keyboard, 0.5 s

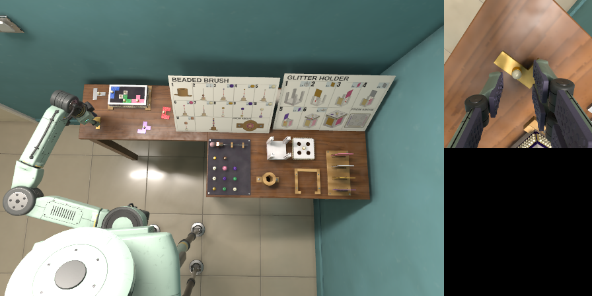R -546 1247 347, 0 100 0, -62 0 79, 30. Base. Camera 1296, 1 98 18, 100 -1 0

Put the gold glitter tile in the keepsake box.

> d1 f19 s1
